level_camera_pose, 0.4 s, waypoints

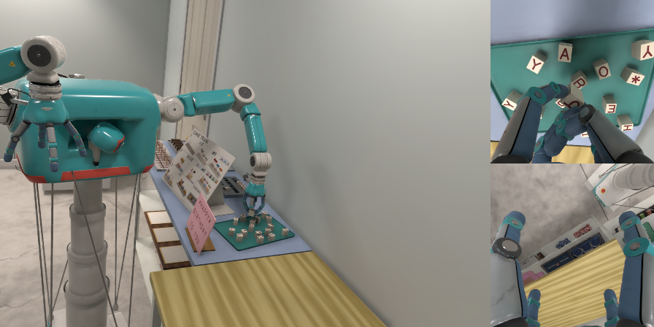R -388 317 763, 0 100 0, 81 0 58, 126, tips 0 -73 123, 72 0 123, 0 72 123, -72 0 123. L 134 679 1355, 0 100 0, 27 0 96, 0, tips 0 -24 80, 16 0 124, 0 5 96, -15 0 124. Base. Camera 759, 5 34 94, 99 -15 0
R403579441500600500581500558126t500500500i500500500m500500500r500500500 L533670589500600500527500596000t500500500i500500500m500500500r500500500 B500500500

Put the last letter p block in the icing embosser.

L532670619500600501507499600000t500501506i487500493m500507489r513500493
